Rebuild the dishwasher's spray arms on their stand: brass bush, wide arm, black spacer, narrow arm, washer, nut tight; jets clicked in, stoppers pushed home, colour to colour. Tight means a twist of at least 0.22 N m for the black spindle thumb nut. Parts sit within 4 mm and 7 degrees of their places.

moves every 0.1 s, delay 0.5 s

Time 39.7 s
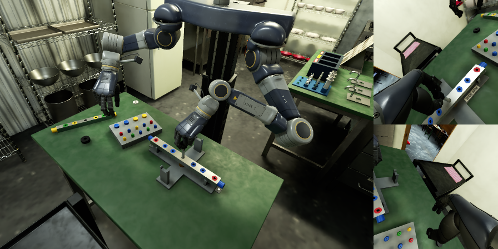C540 R439615406501600500486500401044t515517624i524576626m507576625r490540566l479539560e415591500 L508633381497600502579501561015t515471624i524441626m506442626r490457556l478458551e602610378

L501521500e507505508
L501523501
L501522501
L501518501
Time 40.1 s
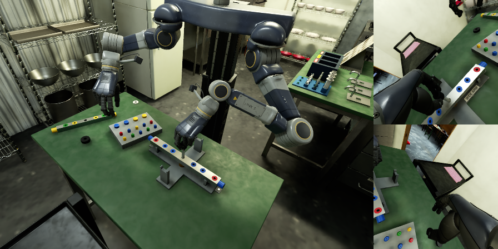C540 R439615406500600500486500401044t515517624i524576626m507576625r490540566l479539560e415591500 L508634381497600502579501561015t515471624i524441626m506442626r490457556l478458551e602610378

L501513501
L501508501
hold
hold
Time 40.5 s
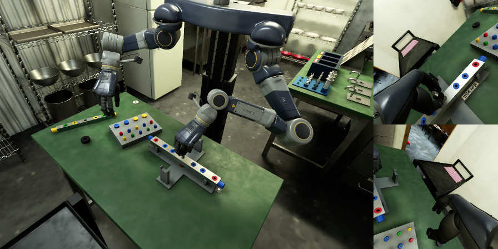C540 R439615406500600500486500401044t515517624i524576626m507576625r490540566l479539560e415591500 L508644381497600502579501561015t515471624i524441626m506442626r490457556l478458551e606614383

L501500501
hold
Rt500498500i500502500m500502500 Lt500489497i499507497m500506497
R498500503499499501500 Lt500496499i500502499m500502499
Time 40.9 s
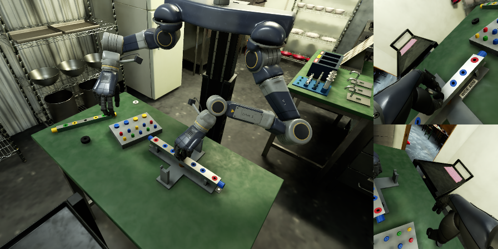C540 R439615406501600500486500401044t515517624i524576626m507576625r490540566l479539560e415591500 L508649381497600502579501561015t515471624i524441626m506441626r490457556l478458551e607615385

R494502506499498501500 Lt500501500i500499500m500499500
R487505510500495500500 Lt500502500i500498500m500498500
R480507514500492500500 L501497501t500503500i499497500m500497500
R473510519500489500500 L501487501t500504500i499496500m500496500
R467514524500487500500e515508527 L501476500t500509500i499488500m500488500r500502504l500502504
R464517526500486500500 L507465496t500505500i500490500l500501503
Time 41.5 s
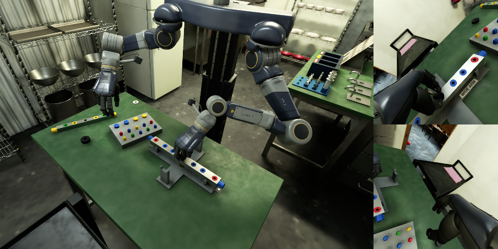C540 R437616407500600499488499401047t515516624i524578626m507578625r490540566l479539560e416592502 L508649381497600502579501561017t515472624i524440626m506440626r490457556l478458551e607615385

R462520527500486500500 L514458491t500502500m500493499r500502507l501502505e504480485
R462523526500485501500 L526464482500499500500i500499499r500500504l501500503e519479494
R463525525500485501500 L536473474r500500504l500500503e532483508
R465526525500485501500 L542480471499499499500l500500502e538487518
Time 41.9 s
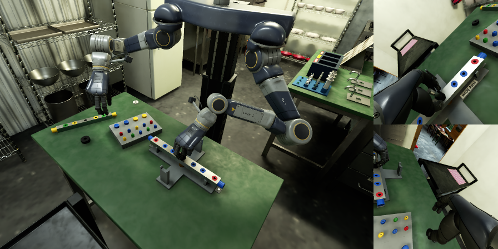C540 R425620415500600500504500400048t515516624i524578626m507578625r490540566l479539560e422596513 L508643381497600502579501561028t515477625i523433626m506434626r490457557l478459552e606614383

R465527525500486501500 L544484470499498499500r500500502e536489523
R467528523500487501500 L543487470l501500501e533491525
R470527521500488501500 L543487470500499499500r500501501l501500501e528492523
R476524517500490501500 L543487470500498499500r500501501e523492521
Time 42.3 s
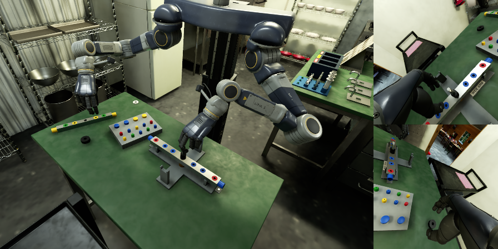C540 R408631426501600499526499403048t515516624i524578626m507578625r490540566l479539560e427600519 L518628373497600502579501562037t515479625i523428625m506427625r490459563l478460557e614606381

R482521513500493501500 L543488470l500501501e520492520
R489516508501496501500 L544490469499499499500e516493518
R496512504501498500500 L545491469499498499500e513494515
R499508502500499500500 L544493470e510494511
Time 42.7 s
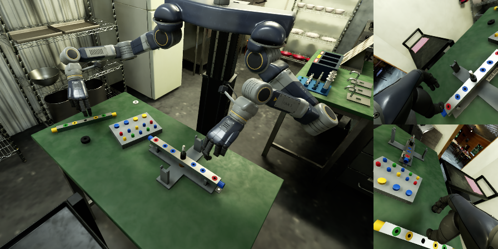C540 R393643437500600499544499410048t515516624i524578626m507578625r490540566l479539560e427601517 L537621360498600501577501563037t515479625i523428625m506427625r490459565l479460559e629602392

R500505501 L540494472499499499500e507494507
R501502500 L531496479e504496504
L522498486500499500500e503497503
L511499493
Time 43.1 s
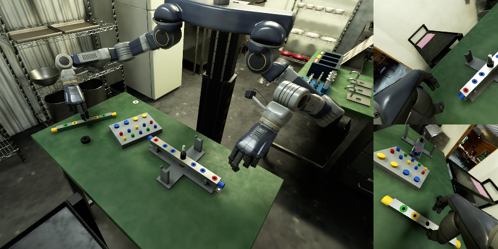C540 R388651440500600500551499414048t515516624i524578626m507578625r490540566l479539560e425602514 L557616346499600500576501565037t515479625i523428625m506427625r490460566l479461559e636599400

hold
hold
hold
hold
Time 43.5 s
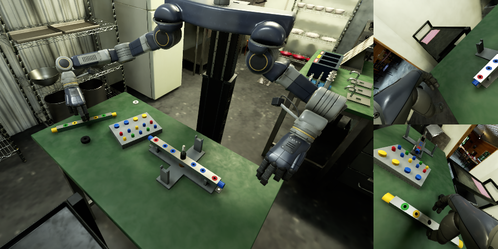C540 R388653440500600499551499414048t515516624i524578626m507578625r490540566l479539560e426603514 L570615336499600500575500566037t515479625i523428625m506427625r490460566l479461559e638597402

R500507501t500506500i500494500m500495500
R499516501
R499518501i500494500m500495500
R500515501t500504500i500494500m500495500
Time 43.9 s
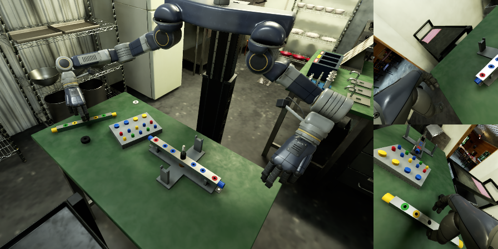C540 R388653440500600499551499414048t515516624i524578626m507578625r490540566l479539560e426603514 L571615335499600500575500566037t515479625i523428625m506427625r490460566l479461559e639597403

R500510501t500504500i500494500m500495500
R501506501t500504500i500494500m500495500
R501503501t500504500i500494500m500495500
Rt500505500i500494500m500495500
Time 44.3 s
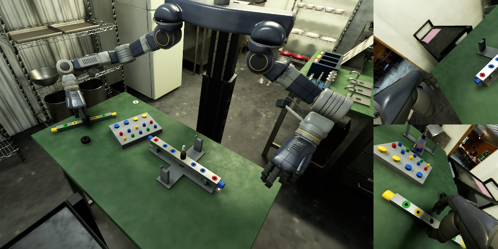C540 R387658440500600499551499414037t515521624i524572626m507573625r490540566l479539560e426605513 L571615335499600500575500566037t515479625i523428625m506427625r490460566l479461559e639597403

Rt500505500m500495500
Rt500501500i500500499m500495500 L501499501
Rm500495500
Rt500507498i499494499m499498499
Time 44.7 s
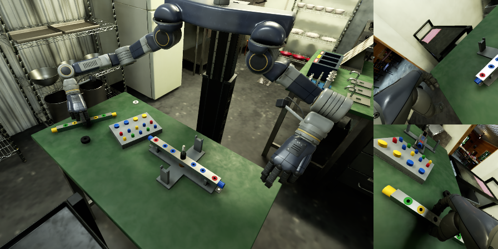C540 R387662441500600499551499414026t515525625i524565626m507567625r490540566l479539560e427606512 L571615335499600500575500566037t515479625i523428625m506427625r490460566l479461559e639597403

Rt501518495i498490498m499495497r500501498l500501498
Rt502526491i498486496m499491495r500500497l501500497
Rt503527490i498486495m500489495r500500497l501500497
Rr500500497l501501497
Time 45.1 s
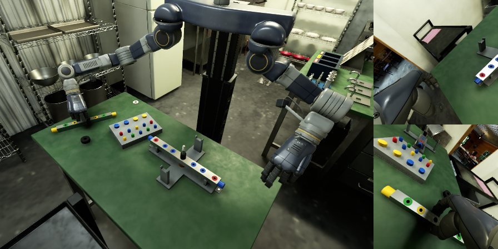C540 R387662441500600499551499414021t515526625i524563625m507562626r490540566l479539560e427606512 L571615335499600500575500566037t515479625i523428625m506427625r490460566l479461559e639597403

Rt503526491i497485495r500500497l501500497
R501496500m499489495r500500497l500500498
R501493500r500500497l500500498
R504486499
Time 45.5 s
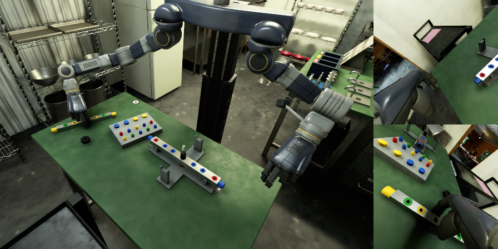C540 R387662441500600499551499414018t515529624i524561626m506562625r490540563l479539557e427606512 L571615335499600500575500566037t515479625i523428625m506427625r490460566l479461559e639597403

R510480497500499501500r500501497l500501498 L501500501
R520478492500498501500e500495507
R531479486500497500500e501496507
R539481482500497499500r500501499l500501499e503501504
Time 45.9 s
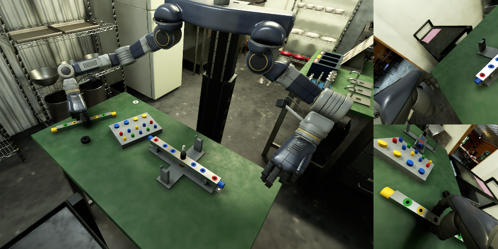C540 R387661440500600500551499414018t515529624i523561626m507562625r490540560l479540554e427606512 L571615335499600500575500566037t515479625i523428625m506427625r490460566l479461559e639597403

R544482480500497500500e503503501
R546482479500496500500e501503499
R546482479500496499500i498485494r499502499e498501496
R546483479499496499500e496501492
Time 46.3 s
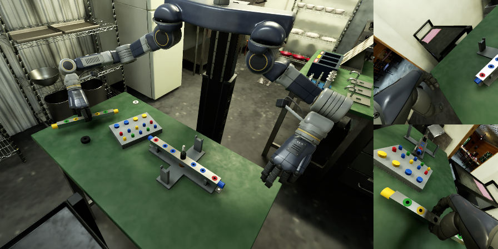C540 R396652436499600500554500416018t515529624i523561626m507562625r490541557l478541552e427604515 L571615335499600500575500566037t515479625i523428625m506427625r490460566l479461559e639597403

R546484479499496500500e495500489
R547485479500496500500e493500485
R547485478500496500500e491499481
R547486478499496499500e490498477
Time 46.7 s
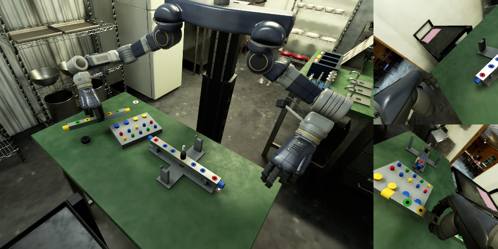C540 R415644427500600500558500419018t515529624i523561626m507562625r490542556l478541551e428605515 L571615335499600500575500566037t515479625i523428625m506427625r490460566l479461559e639597403

R547486479499496499500e489497473
R547488479500496500500e489497469
R547489478500496500500e489496465
R547489478499496500500e491496460
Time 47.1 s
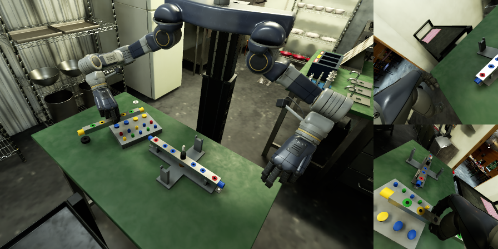C540 R436638417499600500563500423018t514529624i524561626m507562625r490543556l478541551e425605509 L571615335499600500575500566037t515479625i523428625m506427625r490460566l479461559e639597403

R548490478499495500500e494496456
R548491478500495499500e497495453
R548493479500496499500e501494451
R547494479499496500500e505494451
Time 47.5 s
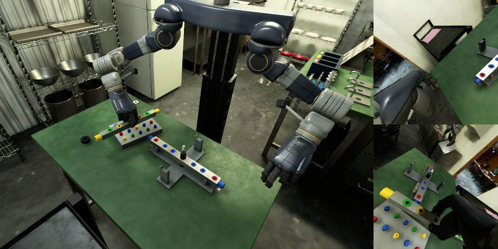C540 R457633406500600500568500427018t514529624i524561626m507562625r490543556l478541551e420603495 L571615335499600500575500566037t515479625i523428625m506427625r490460566l479461559e639597403

R547494479499496500500e509493450
R545494479499496500500t505526491e513494452
R542495481499497500500e515493456
R536498484500497499500e515494464
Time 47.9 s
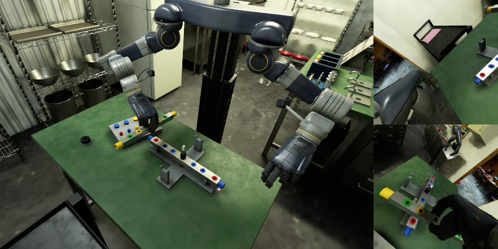C540 R476629397500600500573500431018t514529624i524561626m507562625r490543556l478541551e418602480 L571615335499600500575500566037t515479625i523428625m506427625r490460566l479461559e639597403

R529500488500497499500
R519502493
R510505497
R503506500499500500500
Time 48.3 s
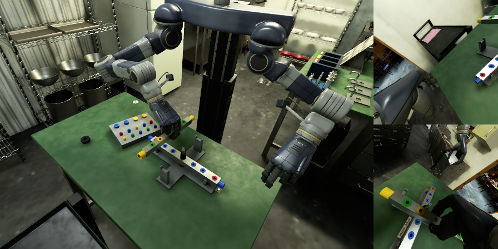C540 R499627386500600500577500436018t515529624i524561626m507562625r490543556l478541551e423597452 L571615335499600500575500566037t515479625i523428625m506427625r490460566l479461559e639597403

R500505501
hold
hold
hold
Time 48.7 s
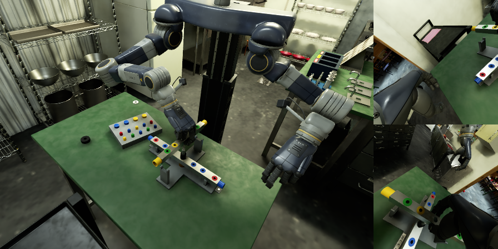C540 R508629381500600500579500438018t515529624i524561626m507562625r490543556l478541551e428597444 L572615335499600500575500566037t515479625i523428625m506427625r490460566l479461559e639597403

hold
R499499502
R498499503
hold
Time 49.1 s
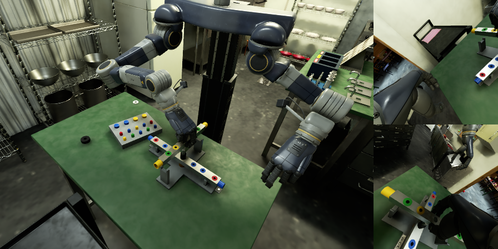C540 R508630381500600499579500438018t515529624i524561626m507562625r490543556l478541551e428598444 L572615335499600500575500566037t515479625i523428625m506427625r490460566l479461559e639597403

hold
hold
R500501501501500499500
R500503501502500498500
R500503501
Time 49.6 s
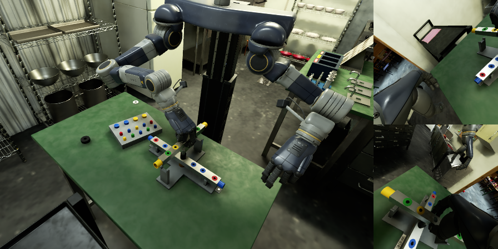C540 R508630382500600499579499438018t515529624i524561626m507562625r490543556l478541551e428598445 L571615335499600500575500566037t515479625i523428625m506427625r490460566l479461559e639597403

R499503501
R499504502
R500504502
Rt503525492i497484494m499490496
R499500501
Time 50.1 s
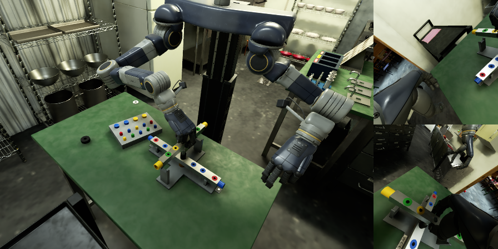C540 R508631382502600501579499438018t515529624i524561626m507562625r490543556l478541551e429599445 L572615335499600500575500566037t515479625i523428625m506427625r490460566l479461559e639597403

hold
hold
R500506502
R500513502
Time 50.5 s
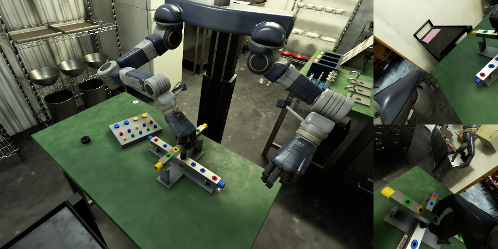C540 R508633382502600501579499438018t515529624i523561626m507562625r490543556l478541551e429600445 L572615335499600500575500566037t515479625i523428625m506427625r490460566l479461559e639597403

R500514501
R499511501e501502502
R500508502
R500506502
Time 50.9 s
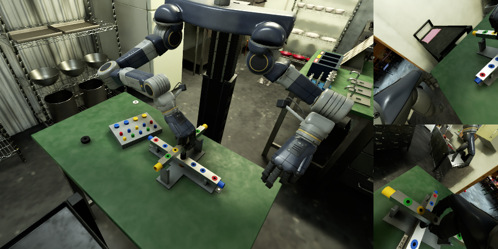C540 R508635382502600501579499438018t515529625i523561626m506562625r490543556l478541551e429601446 L572615335499600500575500566037t515479625i523428625m506427625r490460566l479461559e639597403

R499506501
R499505501
R499503501
hold
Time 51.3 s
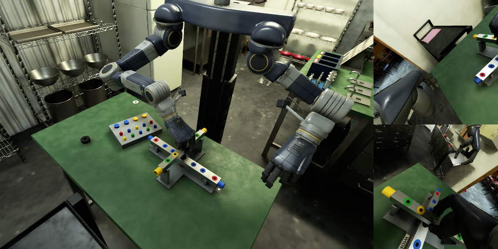C540 R508640381502600501579499438018t515529625i523561626m506562625r490543556l478541551e429603447 L571615335499600500575500566037t515479625i523428625m506427625r490460566l479461559e639597403

hold
hold
R500499502t501513496i499491497m500495498
R500500502t500499500i500499500m500499500
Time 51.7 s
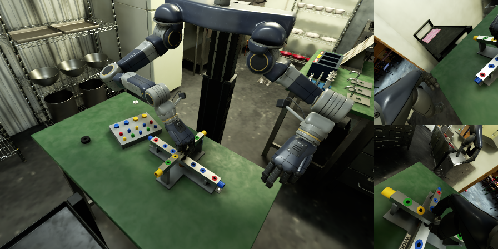C540 R508643381502600501579499438018t515529625i523561626m506562625r490543556l478541551e430604448 L572615335499600500575500566037t515479625i523428625m506427625r490460566l479461559e639597403

Rt500499500i500502500m500501500
Rt500498500i500503500m500503500
Rt500497500i500504500m500504500
Rt501493500i500509500m500508500r500499502l500499502
Rt501495500m500508500r501497503l500499504
Rr500499505l500499503
Ri501502500m500502500r500499503l501499505
Rr500500502
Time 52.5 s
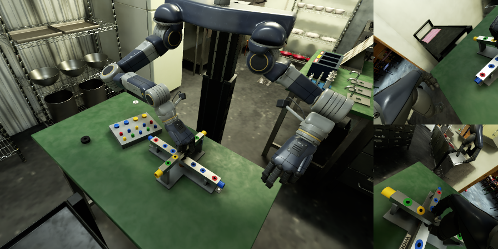C540 R508643382502600501579499438022t514526625i523563626m506564625r490543556l478541551e430604448 L572615335499600500575500566037t515479625i523428625m506427625r490460566l479461559e639597403

R499499501r500500502l501499504
Rt500501500r500500502l500500502
R499494501r500500502
R500485501r500500502
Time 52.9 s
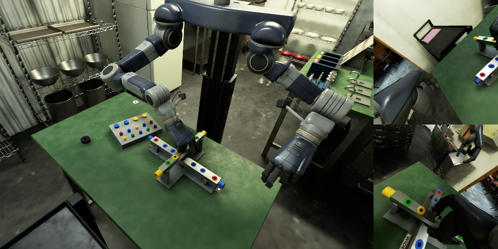C540 R508643382502600501579499438036t515521625i523572626m506572625r490541559l478540554e430604448 L572615335499600500575500566037t515479625i523428625m506427625r490460566l479461559e639597403

R500475502r500500502l501500501
R500466502r500500502
R500466502e496481489
R500474501
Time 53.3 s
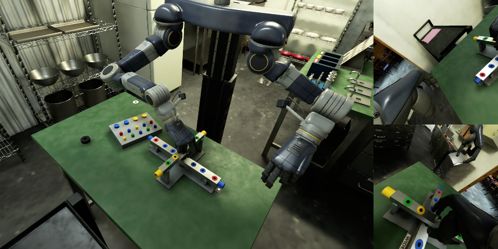C540 R508642382502600501579499438037t515521625i524573626m506572625r490541563l478539559e430604448 L572615335499600500575500566037t515479625i523428625m506427625r490460566l479461559e639597403

R500484501
hold
R500498502
hold
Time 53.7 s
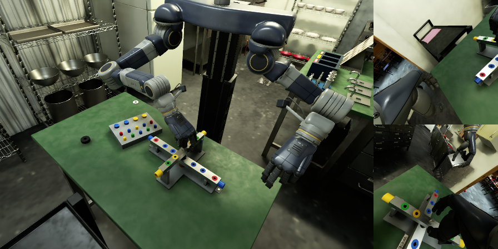C540 R508632382502600501579499438036t515521625i524573626m506572625r490541565l479539560e429600445 L572615335499600500575500566037t515479625i523428625m506427625r490460566l479461559e639597403

hold
Rt500499500i500502500m500499500
R499500501t499492501i498510501m499490494
Rt499480501i495521501m499475477
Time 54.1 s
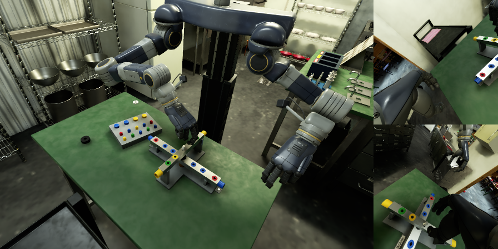C540 R508625381502600501579499438036t515521625i524573626m506572625r490541566l479539560e428595443 L572615335499600500575500566037t515479625i523428625m506427625r490460566l479461559e639597403

Rt500472499i495527498m500475462
Rt501475497i494522496m502484460
Rm501495477
Ri497504499m500500489
Rm500500495
hold
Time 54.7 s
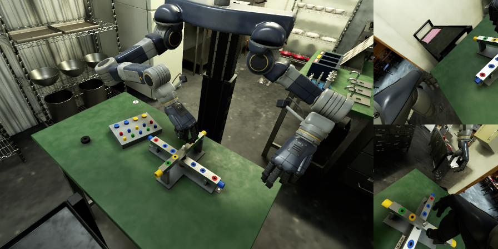C540 R508625381502600501579499438044t515513626i522584627m504559616r490541566l479539560e428595443 L572615335499600500575500566037t515479625i523428625m506427625r490460566l479461559e639597403

Rt500510502i500490502
R498500505500499500500t500516501i500489502
R495500509500497500500t500516498i500488501
R490501516500493500500t500511493i500489493
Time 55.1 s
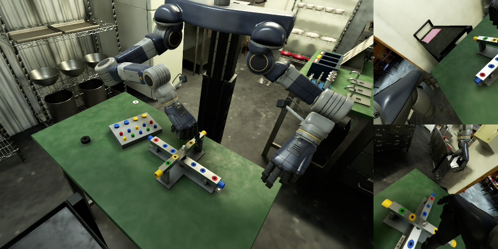C540 R508625381502600501579499438072t516488623i516606624m506544576r490541566l479539560e428595443 L572615335499600500575500566037t515479625i523428625m506427625r490460566l479461559e639597403

R485501523500490500500t500511486i500490490
R481502530500487500500t500510485i501489483
R477503535500484500500t500507491i501491489e487505531
R475504539500482500500t500509498i501491498m500500499r500500499l500500499e488505534
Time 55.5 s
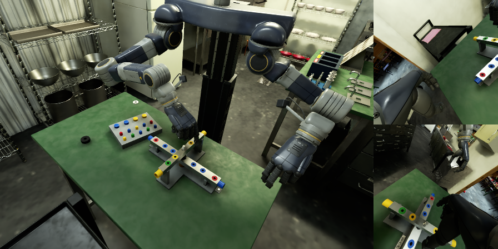C540 R508625383502600501579499439054t516500624i515595626m506543574r490541566l479539560e427596444 L572615335499600500575500566037t515479625i523428625m506427625r490460566l479461559e639597403

R474505541500482501500t500502498i500499498m500501500r500500501e490506536
R474505542500481501500t500504499i500496498m500500499r500499500e492506536
R474505542501481500500t501514496i502486493m500500497r500500498l500500498e494505536
R473506542501481500500t500501499i500498499m500500501r500500501l500500501e496504536
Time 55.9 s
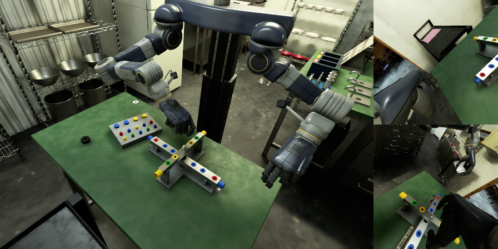C540 R501626393502600501589499454031t516515609i516579611m506543574r490541566l479539560e422599456 L571615335499600500575500566037t515479625i523428625m506427625r490460566l479461559e639597403

R473507542500481500500t500495500i499505501r500500501l500500501e498503536
R473509542500481501500m500500502e499501536
R473509542501481501500t500496500e500500535
R473510543501480500500e500495535
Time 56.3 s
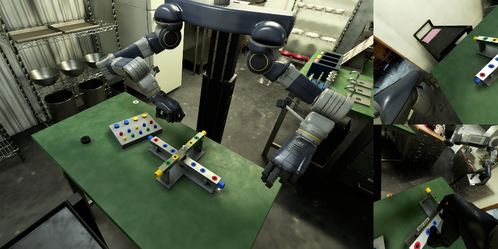C540 R491628409501600501597499477025t516520607i516574608m506544574r490540566l479539559e419601468 L571615335499600500575500566037t515479625i523428625m506427625r490460566l479461559e639597403

R473511542501480500500e497484535
R473511542501481501500e494471535
R473512542500481501500e493460534
R473513542500481501500e496460532
